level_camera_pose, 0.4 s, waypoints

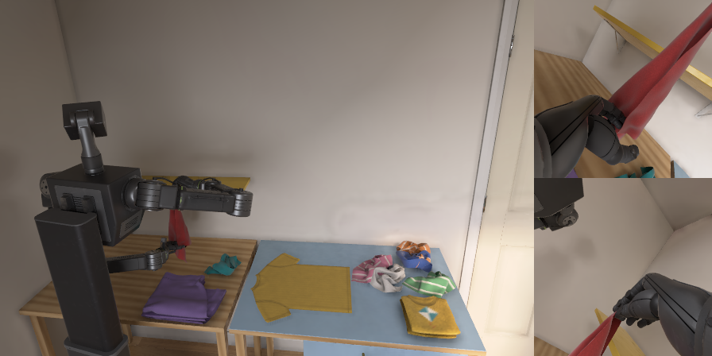R -455 655 1607, -78 57 27, -54 -82 19, 0, tips 11 38 105, 18 42 105, 3 38 105, -10 38 102, -23 40 92. L -443 903 1545, 72 26 64, 68 -11 -73, 36, tips 13 -15 104, 17 -63 105, 3 -64 105, -11 -64 102, -23 -66 92. Base. Camera 1906, -2 36 93, 100 5 0
R386664652422557527446418519000t500500500i500500500m500500500r500500500l500500500 L389726636572526564568489427036t500500500i500500500m500500500r500500500l500500500 B500500500

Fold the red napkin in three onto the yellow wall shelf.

Rt503519493i499492497m500496498l500501500 L390726636570526566570489430036i500500501
